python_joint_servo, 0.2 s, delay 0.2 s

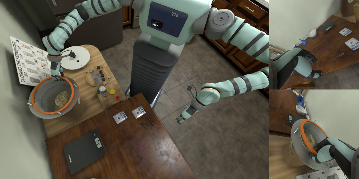R joints 24 62 -17 88 82 -68 22, 516 -417 223, -1 1 -100, 98 19 0, 0, tips 12 38 103, 17 44 105, 4 42 104. L joints 62 87 -87 126 49 -45 78, 411 289 223, 0 0 -100, -97 26 0, 32, tips 13 -17 104, 17 -61 105, 3 -62 105. Torso joints 354. Base. Camera 686 90 868, -42 -13 -90, -44 90 7
right.servo_j([0.417, 1.076, -0.303, 1.543, 1.427, -1.186, 0.379])
right.gripper.move(0.000)
right.move_thumb(0.012, 0.038, 0.103)
right.move_index(0.017, 0.044, 0.105)
right.move_middle(0.004, 0.042, 0.104)
left.servo_j([1.085, 1.514, -1.523, 2.191, 0.862, -0.778, 1.362])
left.gripper.move(0.032)
left.move_thumb(0.013, -0.017, 0.104)
left.move_index(0.017, -0.061, 0.105)
left.move_middle(0.003, -0.062, 0.105)
torso.move(0.354)
base.move(0.000, 0.000, 0.000)

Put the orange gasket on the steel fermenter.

right.servo_j([0.416, 1.076, -0.303, 1.544, 1.427, -1.186, 0.380])
right.gripper.move(0.036)
right.move_thumb(0.013, 0.014, 0.105)
right.move_index(0.017, 0.065, 0.106)
right.move_middle(0.004, 0.062, 0.105)
left.gripper.move(0.033)
left.move_thumb(0.013, -0.016, 0.104)
